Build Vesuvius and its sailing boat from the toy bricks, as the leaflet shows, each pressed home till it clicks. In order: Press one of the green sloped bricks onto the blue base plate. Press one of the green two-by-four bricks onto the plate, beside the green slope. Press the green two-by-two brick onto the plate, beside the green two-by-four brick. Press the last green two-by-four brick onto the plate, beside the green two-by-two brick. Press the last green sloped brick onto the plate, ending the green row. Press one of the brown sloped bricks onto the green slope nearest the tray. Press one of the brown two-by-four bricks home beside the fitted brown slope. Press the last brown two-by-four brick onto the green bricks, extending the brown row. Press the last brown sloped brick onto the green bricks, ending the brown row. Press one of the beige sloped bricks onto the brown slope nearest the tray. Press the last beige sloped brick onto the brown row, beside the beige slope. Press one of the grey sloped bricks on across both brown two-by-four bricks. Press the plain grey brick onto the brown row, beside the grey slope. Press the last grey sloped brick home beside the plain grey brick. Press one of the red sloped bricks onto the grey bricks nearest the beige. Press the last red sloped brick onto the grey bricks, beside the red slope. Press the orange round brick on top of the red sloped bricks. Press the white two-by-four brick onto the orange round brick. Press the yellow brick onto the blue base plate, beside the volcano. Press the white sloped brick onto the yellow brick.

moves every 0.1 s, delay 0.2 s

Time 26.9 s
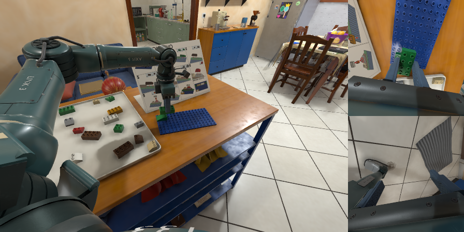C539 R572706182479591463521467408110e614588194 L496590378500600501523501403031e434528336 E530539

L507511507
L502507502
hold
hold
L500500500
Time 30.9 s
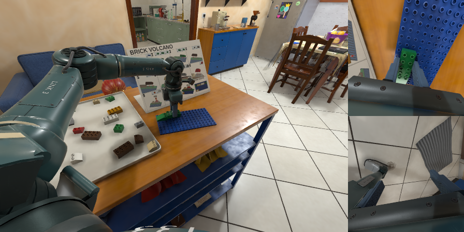C539 R572706182479591463521467408110e614588194 L500600382501600501526501403031e440533338 E530539

L500503500
L500508500
L500512500
L500516500
L500520500
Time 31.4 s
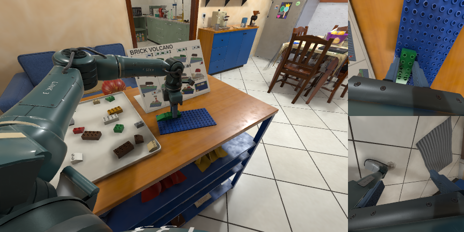C539 R572706182479591463521468408110e614588195 L500601383501600502526502403031e440534338 E530539

L499520500499500500500
L499517500
L499514500
L500510500
L500507500
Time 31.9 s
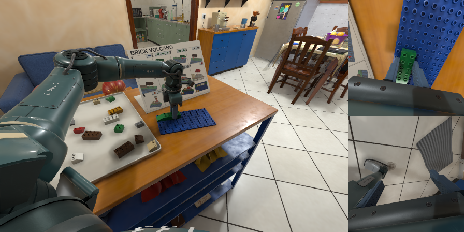C539 R572706182479591464521468408110e614588195 L500602383502600502526502403031e440534339 E530539

L500504500
hold
hold
L499504499499500501516
hold
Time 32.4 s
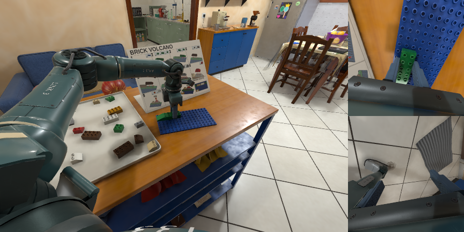C539 R572706182479591463521467408110e614588195 L500602382502600502526502403031e439534338 E530539

L500502500
hold
L500498500
L500490500
L499479500500499500500
